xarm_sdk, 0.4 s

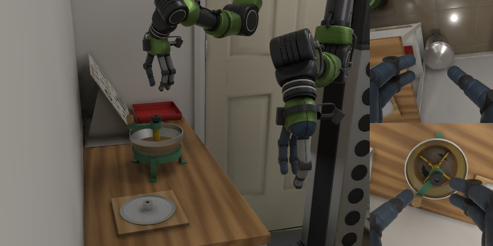R 573 83 270, 0 0 -100, -46 89 -1, 43, tips 0 -31 146, 12 30 147, -12 30 147. L 387 610 208, 0 0 -100, 17 98 0, 39, tips 0 29 146, 12 -28 147, -12 -27 147. Base. Camera 737 1267 569, -19 -92 -34, -98 20 -1
right.set_servo_cartesian([573.1, 83.4, 269.7, -179.7, 0.1, -152.7])
right.set_gripper_position(293)
right.move_thumb(0.0, -30.7, 145.7)
right.move_index(11.5, 29.9, 146.7)
right.move_middle(-11.5, 29.9, 146.7)
left.set_servo_cartesian([387.1, 609.8, 208.0, 180.0, 0.3, 170.0])
left.set_gripper_position(266)
left.move_thumb(0.0, 29.0, 145.6)
left.move_index(11.5, -27.6, 146.6)
left.move_middle(-11.5, -27.4, 146.7)
base.move(0.0, 0.0, 0.0)

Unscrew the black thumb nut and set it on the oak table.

right.set_servo_cartesian([575.4, 86.2, 257.3, -179.6, 0.1, -152.7])
right.set_gripper_position(298)
right.move_thumb(0.0, -31.0, 145.8)
right.move_index(11.5, 30.1, 147.2)
right.move_middle(-11.5, 30.1, 147.2)
left.set_servo_cartesian([387.2, 609.7, 207.9, 180.0, 0.2, 170.0])
left.set_gripper_position(269)
left.move_thumb(0.0, 29.3, 145.9)
left.move_index(11.5, -27.7, 146.8)
left.move_middle(-11.5, -27.7, 146.8)
base.move(0.0, 0.3, 0.0)
